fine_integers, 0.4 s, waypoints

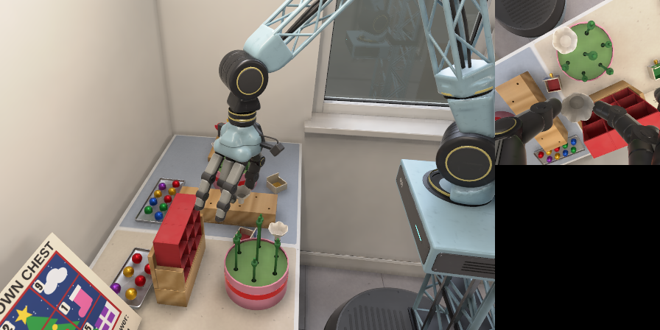R 595 136 268, 2 2 -100, 47 88 3, 44, tips 0 -35 176, 30 110 167, 0 32 178, -30 110 167. Base. Camera 473 820 786, 13 -83 -54, -99 -16 0
59534,13634,26843,7587,30381,436,4376,0,-3456,17571,3034,10991,16747,0,3249,17797,-3034,10989,16739,0,0,0

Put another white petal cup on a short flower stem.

59582,15870,24643,6826,30578,519,2881,0,-3211,17543,3034,10997,16740,0,2746,17696,-3034,10996,16732,3,-3,0
